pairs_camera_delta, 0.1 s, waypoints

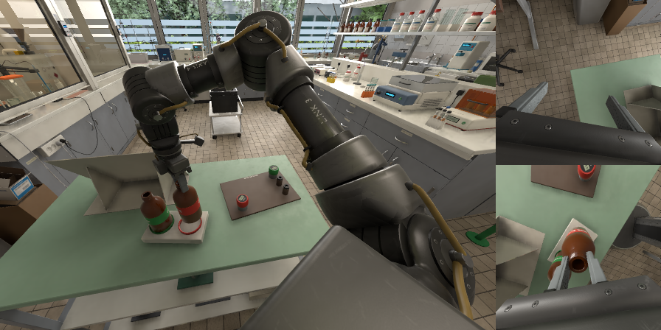R -210 62 520, 0 78 62, 72 43 -54, 31. L -735 141 251, -38 66 65, 24 -61 76, 110. Head -39 38. Camera 616, 0 -78 -62

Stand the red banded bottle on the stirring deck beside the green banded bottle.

R: position x=-11 y=+19 z=+6 rotation rx=-0.2 ry=-0.4 rz=+0.0 grip=-13 | L: position x=+1 y=-1 z=-1 | head pan=+0.4 tilt=+0.1
